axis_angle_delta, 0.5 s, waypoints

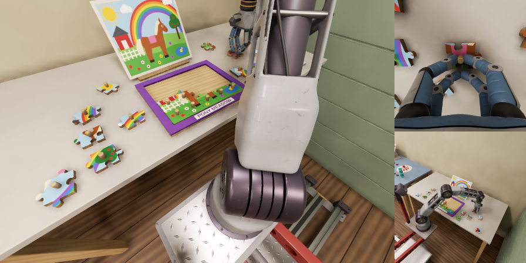R 772 -443 24, 0 -1 -100, 100 7 0, 8, tips 18 -11 146, 18 13 146, -18 7 146, -18 -5 147. Base. Camera 301 146 328, 49 -36 -79, -59 -81 0

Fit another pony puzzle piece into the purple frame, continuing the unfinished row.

position: -0.8 1.6 4.7; rotation: -0.01 -0.01 -1.00 5.8; gripper: 0.0; thumb: 0.0 0.6 -0.2; index: 0.0 -0.8 -0.3; middle: 0.0 -0.7 -0.3; ring: 0.0 0.8 -0.3
